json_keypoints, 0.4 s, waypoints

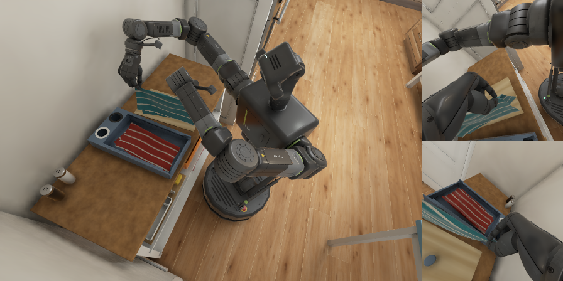R 451 -409 198, -4 1 -100, 75 66 -2, 0, tips 14 37 124, 17 50 125, 6 45 63, -10 43 56, -22 41 51. L 278 -234 198, -2 0 -100, 66 75 -1, 0, tips 14 -41 123, 17 -55 124, 6 -45 63, -10 -43 56, -22 -42 51. Base. Camera 565 282 834, -34 -41 -85, -85 51 9
{"right": {"points": [454.9, -410.3, 318.3, 443.1, -415.2, 198.5, 458.2, -402.0, 198.2], "thumb": [14.1, 36.7, 123.8], "index": [17.0, 49.5, 124.5], "middle": [6.2, 45.0, 63.2], "ring": [-10.1, 43.1, 56.3], "little": [-22.0, 41.4, 51.2]}, "left": {"points": [280.2, -233.3, 318.4, 284.9, -226.0, 198.3, 271.7, -241.1, 198.5], "thumb": [14.4, -41.3, 123.2], "index": [17.4, -54.9, 124.0], "middle": [6.3, -45.3, 63.2], "ring": [-10.2, -42.8, 56.3], "little": [-22.0, -41.6, 50.8]}, "base": [0.0, 0.0, 0.000]}

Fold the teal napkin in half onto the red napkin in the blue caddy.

{"right": {"points": [450.8, -415.5, 317.8, 439.8, -419.5, 197.9, 454.9, -406.3, 197.8], "thumb": [15.9, 50.2, 119.0], "index": [18.9, 37.9, 119.6], "middle": [6.2, 44.3, 63.0], "ring": [-9.9, 42.6, 56.9], "little": [-21.7, 41.4, 51.2]}, "left": {"points": [276.2, -238.4, 318.6, 281.7, -230.1, 198.6, 268.5, -245.1, 198.6], "thumb": [16.9, -52.4, 119.1], "index": [18.5, -46.1, 120.9], "ring": [-10.4, -43.0, 56.1], "little": [-21.7, -41.6, 50.7]}, "base": [-2.0, -1.4, -0.003]}
